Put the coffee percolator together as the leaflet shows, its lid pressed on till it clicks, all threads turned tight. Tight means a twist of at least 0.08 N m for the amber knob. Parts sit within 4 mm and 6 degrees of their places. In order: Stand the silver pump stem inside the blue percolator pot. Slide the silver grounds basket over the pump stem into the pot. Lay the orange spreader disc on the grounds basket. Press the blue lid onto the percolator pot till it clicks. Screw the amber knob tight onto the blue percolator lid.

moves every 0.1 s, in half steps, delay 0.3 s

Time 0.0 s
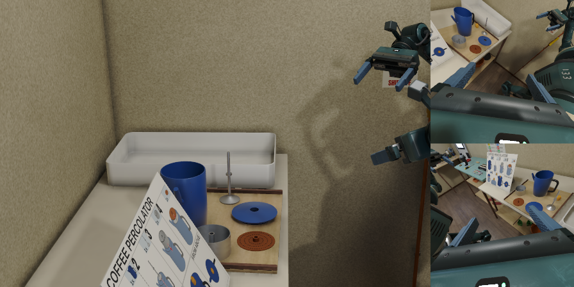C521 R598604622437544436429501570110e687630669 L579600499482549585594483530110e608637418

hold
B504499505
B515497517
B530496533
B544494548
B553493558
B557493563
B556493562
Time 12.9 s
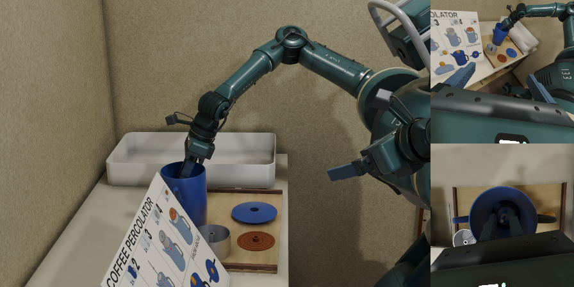C521 R470659601459591498494500600026e547581649 L555600488454549574578483560110e610637421

R527458502
hold
hold
hold
hold
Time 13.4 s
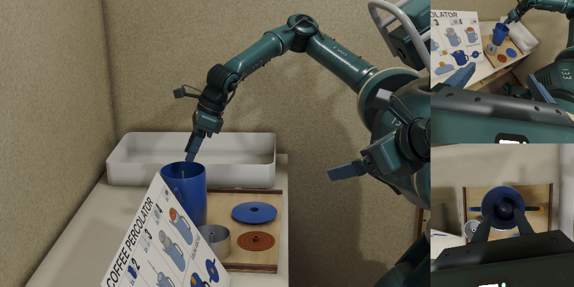C521 R476641601458591497494500600050e553575653 L555600488454549574578483560110e610637421

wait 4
R500502502
R501502506 B499501502
R502500512500502500500 B499502505
R505498517500504500500 B499502507
R504500526500504500500 B498503509
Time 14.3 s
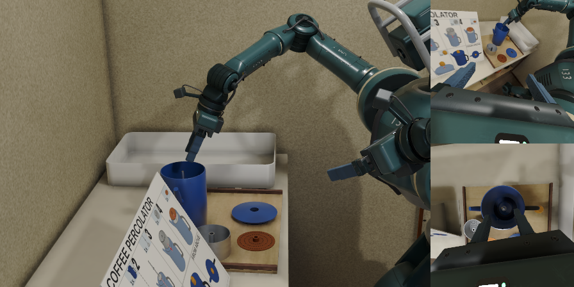C521 R476642601459591497494500600050e553575653 L555600488454549574578483561110e610637421

R503500532500504500500 B498504511
R505500536500506500500 B498504514
R506500540500506500500 B497505516
R507500545500508500500 B497505517
R508498549500508500500 B497506518
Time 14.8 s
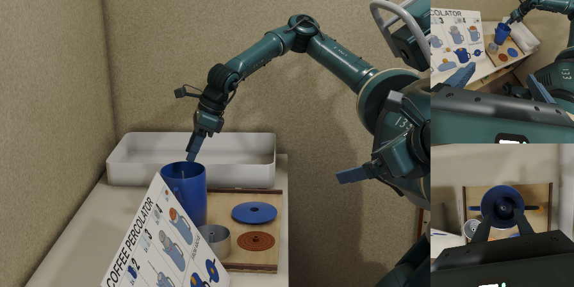C521 R476642601458591497494500600050e554576652 L559600484451549572575483564110e616637419

R508500553500508500500e523514533 B497506520
R509502557502508500500e525514535 B496507522
R509500557500510500500e525514535 B496507523
R509500559500510500500 B496507523
R509500561500510500500 B496507523
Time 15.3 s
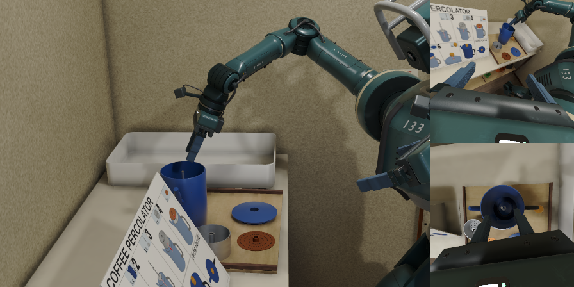C521 R476642602458591498494500600050e554578653 L566600477446549568570482569110e627637416

R509500561500508500500 B496508523
R509500559500508500500 B496508523
R509500559500510500500 B496507523
R509500559500510500500 B496507523
R507502558502508500500 B496507522
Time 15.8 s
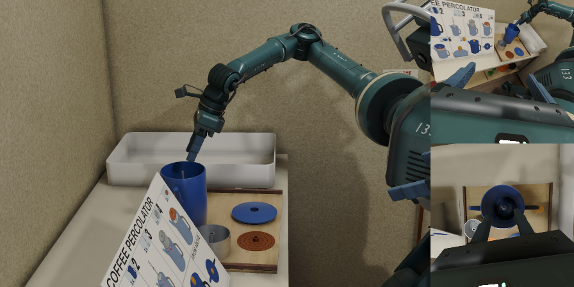C521 R476642602458591497494500600050e556582653 L575600468440549563564482575110e642637413

R506500554502508500500e525526529 B497507521
R508500549500508500500 B497506519
R507500545500508500500 B497505518
R506500542500508500500 B497505516
R506500538500506500500 B498505515
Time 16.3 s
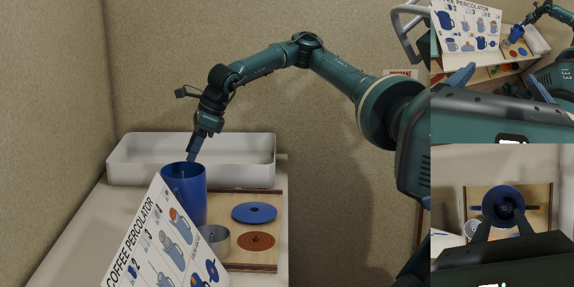C521 R476642601458591497494500600050e557588652 L584600461435549558558482580110e655637412

R503500532500504500500 B498504512
R502500526500504500500 B498503510
R501500522500504500500 B498502508
R502500514 B499502506
R501502508 B500501504
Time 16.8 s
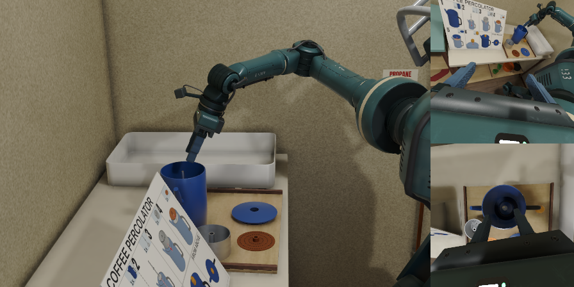C521 R476642602458591497494500600050e557593651 L590600457432549554553483583110e664637412

hold
hold
hold
R500498500
hold
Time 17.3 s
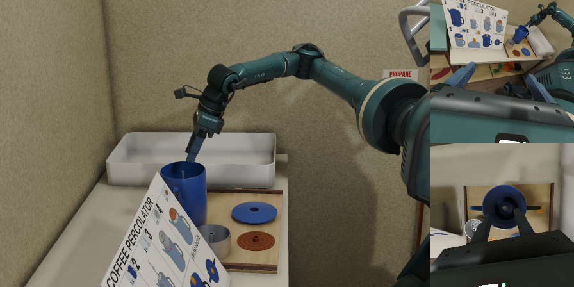C521 R476642601458591497494500600050e557595651 L592600456431549553552483583110e666637412

hold
R514504459500496500497
R528508417500494500495
R533510400500492500500
R532516404500492500500
R530538417500492498500
R526560431500492498496e464492463
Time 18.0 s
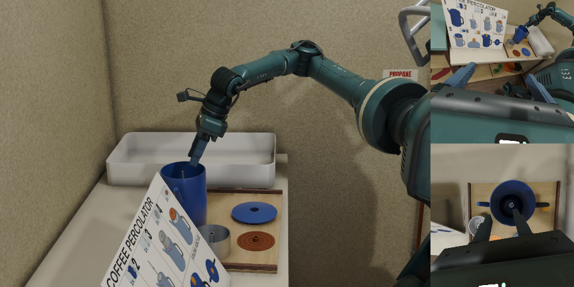C521 R480643590458591496491500600045e553588646 L592600456431549553552483583110e666637412

R520580444498492498500
R514590457498492500500
R512596462500492500500
R515588465500492500500
R509554478498494500500
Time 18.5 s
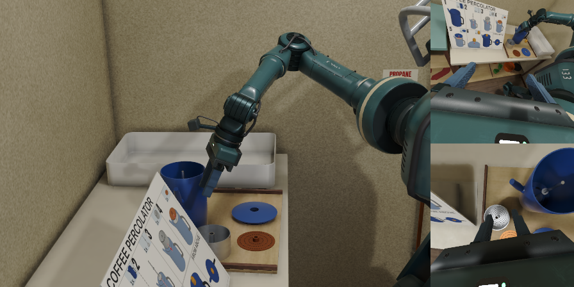C521 R486658570459591493484500599041e543585635 L592600456431549553552483583110e666637412

Re495498491
hold
hold
hold
hold
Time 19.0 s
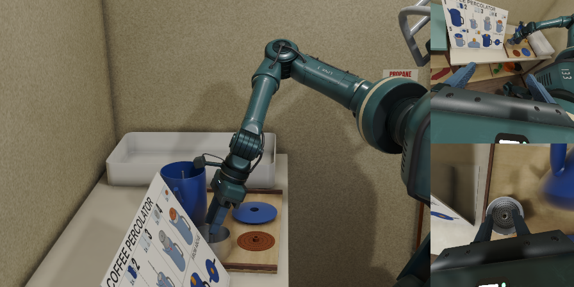C521 R488673564459591491479500598041e538586629 L592600456431549553552483583110e666637412

hold
R498498500
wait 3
R498512502502500500492
R499526504502500500490e492500489
R498532502e490502487
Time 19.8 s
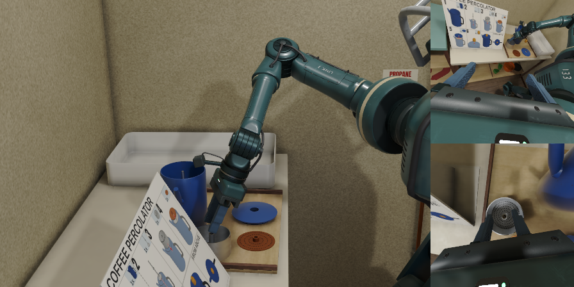C521 R488672564459591491479500598041e538586629 L592600456431549553552483583110e666637412

R500530502
R500528500
R500528500e492500487
R500516500e494498487
R500504500500500498497e499498496
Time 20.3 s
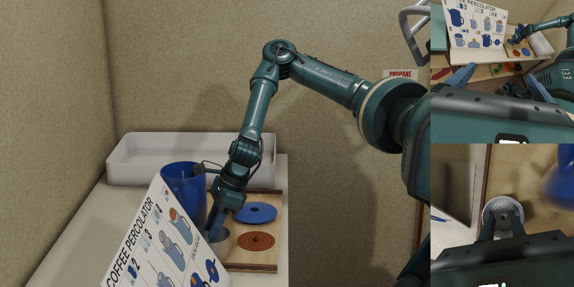C521 R488679565459591492479500598031e536588626 L592600456431549553552483583110e666637412

R500500500498500498497
R500500500500500500481
hold
hold
R502500500500500500495
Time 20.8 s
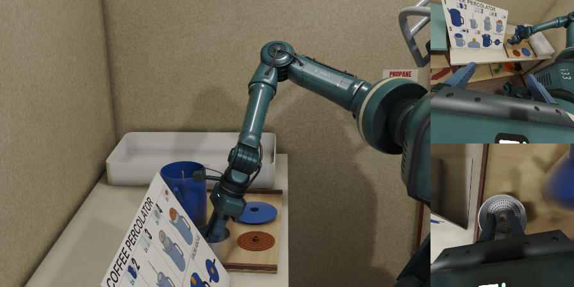C521 R487682565460591491479500598023e535588625 L592600456431549553552483583110e666637412

hold
R500500500
hold
hold
hold
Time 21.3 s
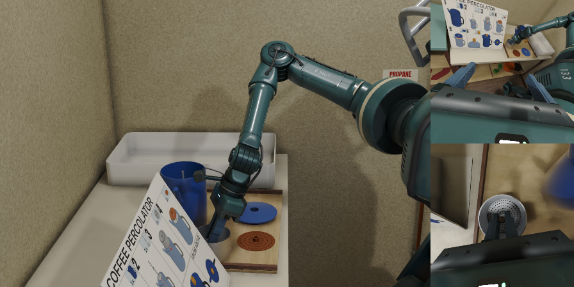C521 R488682564460591492479500598012e535588625 L592600456431549553552483583110e666637412

hold
hold
R500502500
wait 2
R500456502500504500500
R499408504500506500500
R497386507500508500500
R495390509500512500500
R493392509500514500500
R492390511500516502500
R487400524502516502500e527478516
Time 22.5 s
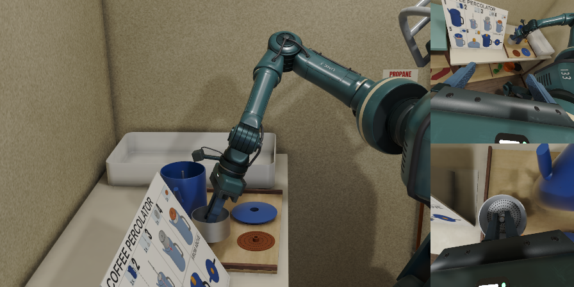C521 R487663566459591493484500599012e542579630 L592600456431549554552483583110e666637412

R480410541502514500500
R469442565500514498500
R458468585500514500500
R452488598500514502500
R454500596500514502500
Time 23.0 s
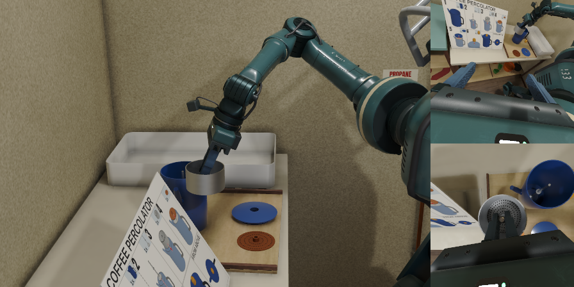C521 R484637573459591499497500600012e550574635 L592600456431549554552483583110e666637412

R460516583502512500500e506532525
R469526563502510500500
R483522537
hold
hold
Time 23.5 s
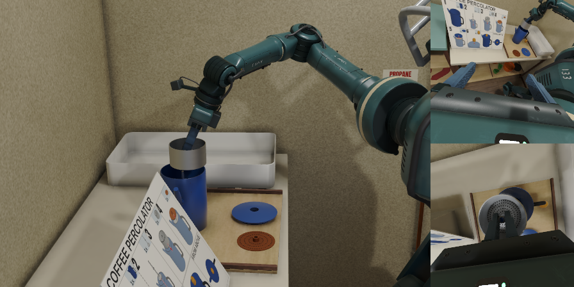C521 R473636597459591504509500600012e553582643 L592600456431549554552483583110e666637412

hold
hold
hold
R495512505
R490526512
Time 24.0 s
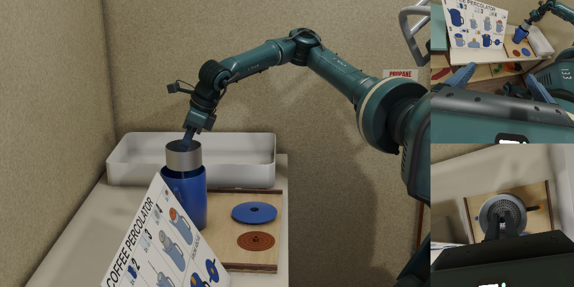C521 R472638600459591505511500599012e554583644 L592600456431549553552483583110e666637412

R493526509
R498518502
R500512500
R500512500
hold
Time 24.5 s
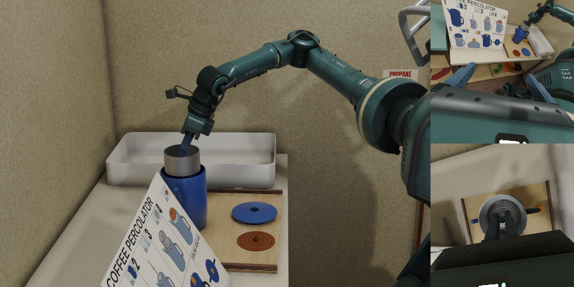C521 R470643602459591505511500599012e553584644 L592600456431549553552483583110e666637412

hold
R500500500
hold
R500504500
R500528500
R502552500
R502560500
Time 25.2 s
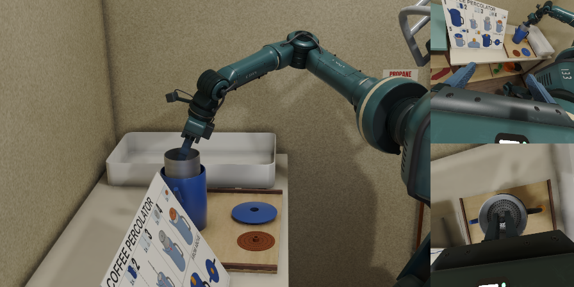C521 R470645602459591505511500599012e553585644 L592600456431549553552483583110e666637412

R500554500
R500540500498500500500
R500524500
R502516500
R500508500500500500513
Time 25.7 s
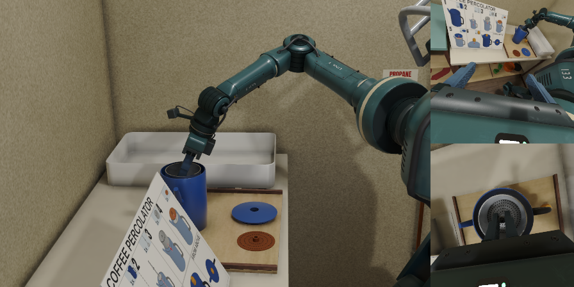C521 R470658602459591505511499599012e550588643 L592600456431549553552483583110e666637412

R500504500
hold
hold
hold
hold
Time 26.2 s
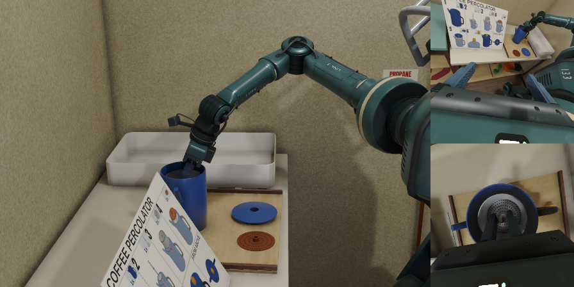C521 R470661602459591504511500599025e550588643 L592600456431549553552483583110e666637412

R500458500
R502418498e517486507
R517416491e520486509
R534442483502502500504e518488509
R556468467
R576490456500502498505
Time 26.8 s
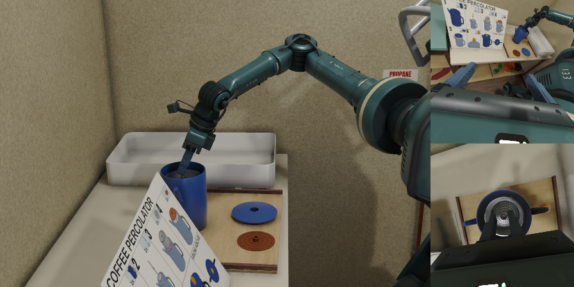C521 R472648601459591504511501599025e553586645 L592600456431549554552483583110e666637412

R580514455
R577534458500504498500
R567556463
R558572467500502498504
R554578470497502496500
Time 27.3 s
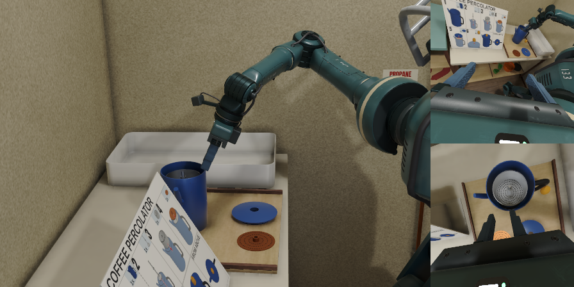C521 R490647590459591506514500599032e557585647 L592600456431549554552483583110e666637412

R554578470
R554576470500502498500
R554578470500502498504
R554576470500502498500
R550570472500502498500
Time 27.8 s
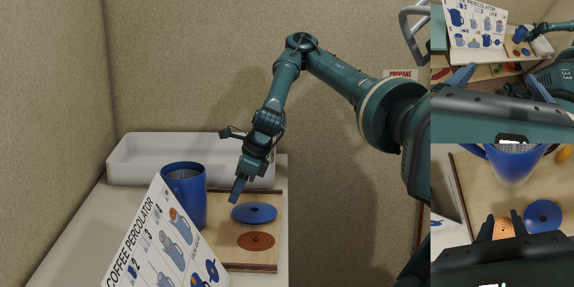C521 R505667582461592506516500599036e550586642 L592600456431549553552483583110e666637412

R532544483498502498500
hold
R502500500
hold
R498502500500500500493
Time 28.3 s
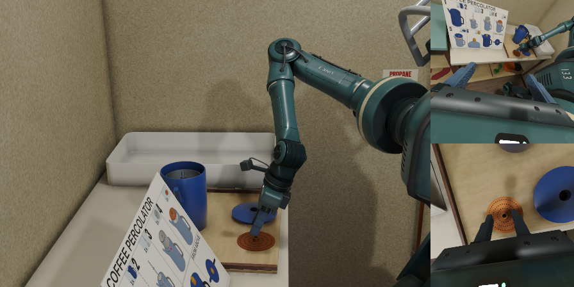C521 R515682576462592507517500599040e541588634 L592600456431549553552483583110e666637412

R496512503
R495524505500500498491
R494530503
R498528502e487506484
R500516500
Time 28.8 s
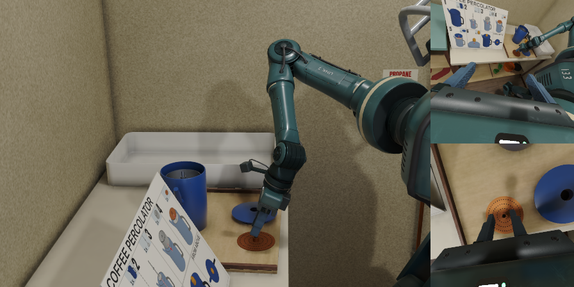C521 R515684576462592506517500599028e540589634 L592600456431549553552483583110e666637412

hold
R500500500
R500500500500500500482
hold
hold
hold
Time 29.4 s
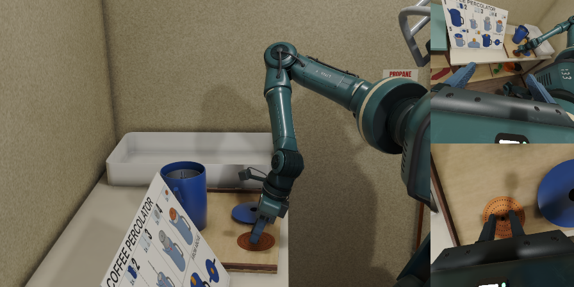C521 R514688576462592506517500599028e538590632 L592600456431549553552483583110e666637412

hold
hold
R494458503500500502495
R489416506502500502504
R479400511502498500500
R468404517
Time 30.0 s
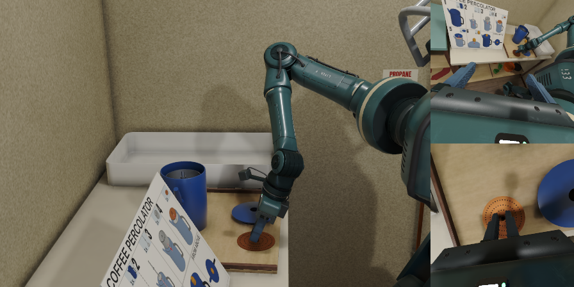C521 R514687577462592506517500599015e540588633 L592600456431549553552483583110e666637412

R461410522500498500500
R459408522
R459406522
R457410523502498502500
R446422528
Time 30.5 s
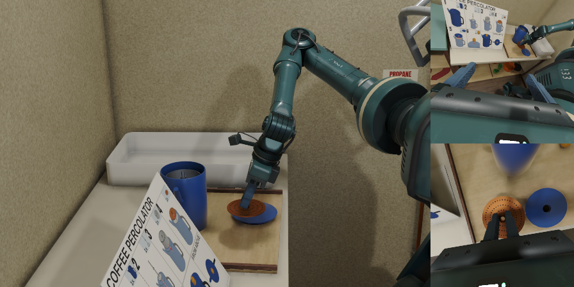C521 R507661581462592506516500599015e554582643 L592600456431549554552482583110e666637412

R435440536500498500500e507504507
R421466542500496500500
R414490549
R409500552502498502500
R414506547
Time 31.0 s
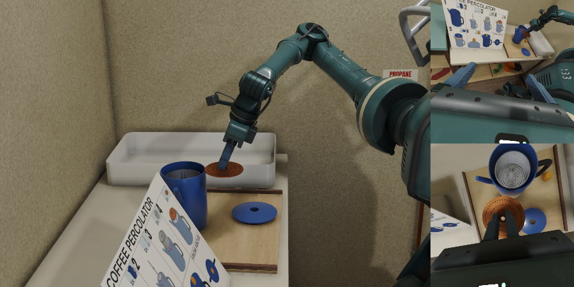C521 R493640589462593505514500599015e558581646 L592600456431549554552483583110e666637412

R433524537500498502500
R457540525
R480530513
R494510503
hold
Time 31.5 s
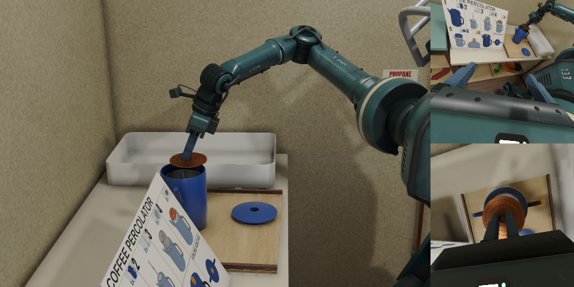C521 R472643601462592504511500599015e553582642 L592600456431549553552483583110e666637412

hold
R500506498
R499512496
R500516498
R500514500
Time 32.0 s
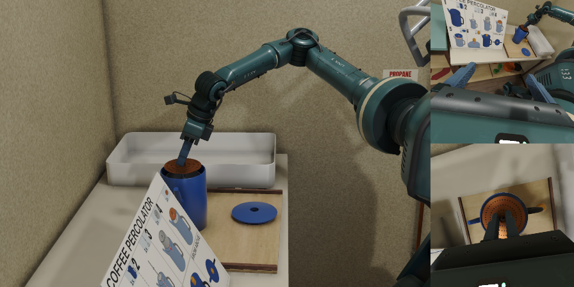C521 R470646602461592504511500599015e552583642 L592600456431549553552483583110e666637412

R500514500
R500512500
hold
R500502500
hold
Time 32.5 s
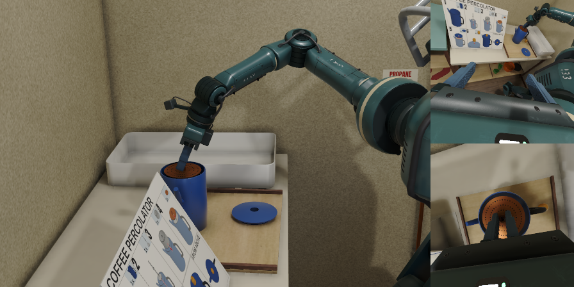C521 R470650601462592504511500599015e551583642 L592600456431549553552483583110e666637412

hold
R500508500
R500514500
R500514500
R500508500500500500511
hold
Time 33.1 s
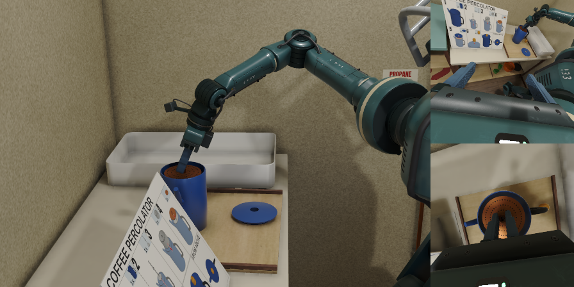C521 R470652601462592505511500599015e551584642 L592600456431549553552483583110e666637412

hold
hold
hold
hold
R508466501500500498500
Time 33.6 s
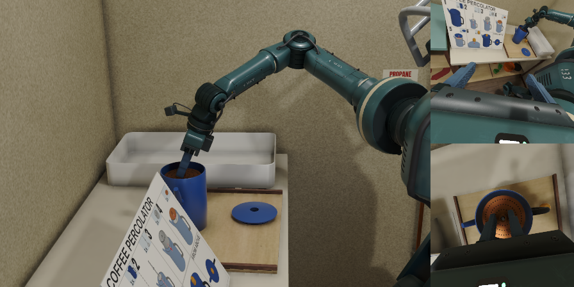C521 R470653601462592505511500599026e551584642 L592600456431549553552483583110e666637412

R522438501499500496508e520492513
R548450499499502492500e528502524
R573480501498506488511
R587504503498508484500
R589522503497508482505
R581548500497506482500
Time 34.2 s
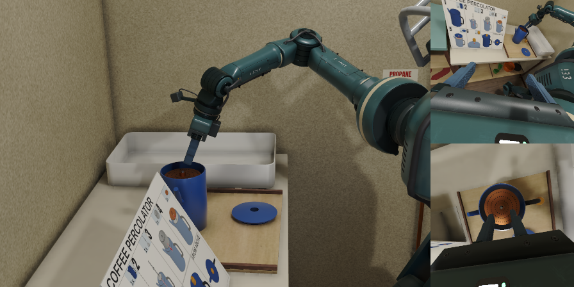C521 R480644601467594504513500599041e556584647 L592600456431549554552482583110e666637412

R567570500497506482506
R559584501497508480500e505552517
R555584500495508481505e504552516
R553584500495506483500
R553584500497506482506
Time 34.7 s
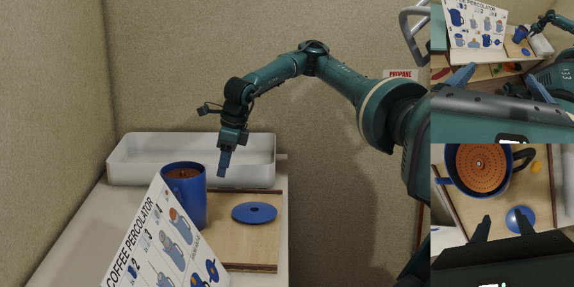C521 R500658602483598503520500598052e562596654 L592600456431549554552482583110e666637412

R555584500497508482500
R550578498498508484500
R530548499497504490500
R510516500
hold
